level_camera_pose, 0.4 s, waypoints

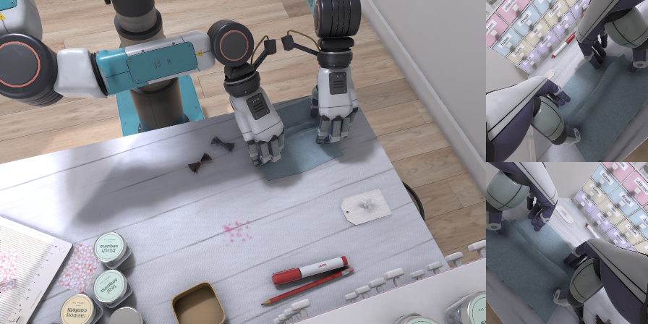R 71 641 396, 0 100 0, 56 0 -83, 52, tips 15 14 122, 21 80 123, 4 81 122, -13 81 120, -27 82 106. L 192 641 443, 0 100 0, -15 0 99, 53, tips 15 -13 122, 21 -80 123, 4 -82 123, -13 -81 119, -28 -82 106. Camera 1405, 4 88 48, 100 -5 0
R518660349500600500556500417052t500500500i500500500m500500500r500500500l500500500 L548660361500600500485500599053t500500500i500500500m500500500r500500500l500500500

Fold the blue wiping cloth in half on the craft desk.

R518660349500600500556500417067t500489500i500506500m500506501r500507500l500506498 L548661361500600500485500599073t500512500i500492500m501489500r500493500l500493498
